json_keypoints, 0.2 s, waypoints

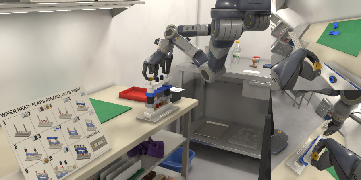R 522 -145 1107, 0 0 -100, -18 98 0, 21, tips 15 28 124, 24 64 125, 6 65 125, -10 42 56, -22 41 51. L 520 35 1108, 0 -1 -100, -46 -89 0, 22, tips 14 -28 124, 24 -65 126, 6 -65 125, -10 -43 56, -22 -42 51. Base. Camera -317 1422 1509, 54 -80 -28, -83 -56 0
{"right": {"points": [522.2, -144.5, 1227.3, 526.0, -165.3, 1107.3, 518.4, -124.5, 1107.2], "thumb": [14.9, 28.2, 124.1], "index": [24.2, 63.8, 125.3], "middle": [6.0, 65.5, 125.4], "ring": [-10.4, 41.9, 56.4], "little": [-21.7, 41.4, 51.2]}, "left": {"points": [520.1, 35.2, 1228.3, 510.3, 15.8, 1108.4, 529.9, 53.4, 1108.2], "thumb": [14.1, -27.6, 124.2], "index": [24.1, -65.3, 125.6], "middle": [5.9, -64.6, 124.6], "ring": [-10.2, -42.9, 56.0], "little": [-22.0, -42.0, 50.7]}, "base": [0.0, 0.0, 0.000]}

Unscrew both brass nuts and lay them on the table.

{"right": {"points": [520.2, -144.1, 1229.3, 516.5, -157.3, 1109.3, 523.5, -131.5, 1109.2], "thumb": [15.7, 41.6, 120.8], "index": [22.6, 55.6, 122.9], "middle": [5.9, 58.6, 123.1], "ring": [-10.6, 42.1, 56.2], "little": [-21.3, 41.3, 51.1]}, "left": {"points": [518.4, 35.6, 1229.9, 507.7, 27.0, 1109.9, 529.6, 43.7, 1109.9], "thumb": [15.6, -39.6, 121.2], "index": [22.9, -58.1, 123.6], "middle": [5.9, -60.9, 123.4], "ring": [-10.6, -42.4, 55.9], "little": [-21.6, -42.1, 50.6]}, "base": [-0.1, 0.1, 0.000]}
